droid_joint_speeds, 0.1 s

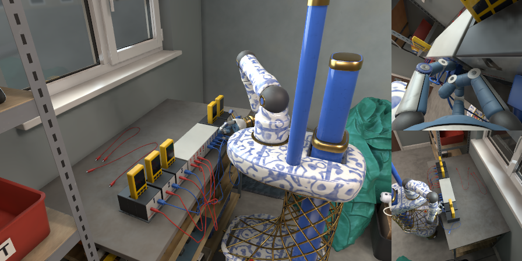R joints 50 70 -18 117 73 94 -21, 342 -120 812, 63 76 -18, 3 -25 -97, 15, tips 0 -11 140, -18 -11 95, -7 14 147. Torso joints 529. Base. Camera -142 1044 1501, 42 -78 -47, -89 -46 -4

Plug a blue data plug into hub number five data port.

[-0.01, -0.02, -0.03, 0.00, 0.00, -0.04, -0.01, 1.00, 0.000, 0.000, 0.000, 0.010, 0.006, 0.011, 0.000, 0.000, 0.000, 0.001, 0.000, 0.000, 0.00]
